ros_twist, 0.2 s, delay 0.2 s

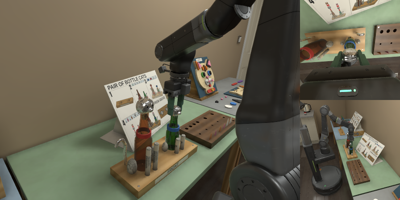R 383 -231 196, 1 1 -100, -20 -98 -1, 48. Base. Camera 124 390 483, 48 -80 -35, -85 -53 5

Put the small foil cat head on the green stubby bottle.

twist: {linear: {x: -0.001, y: 0.000, z: -0.002}, angular: {x: 0.00, y: 0.00, z: 0.00}}
gripper: {position: 0.063}
cmd_vel: {linear: {x: 0.000, y: 0.000}, angular: {z: 0.00}}
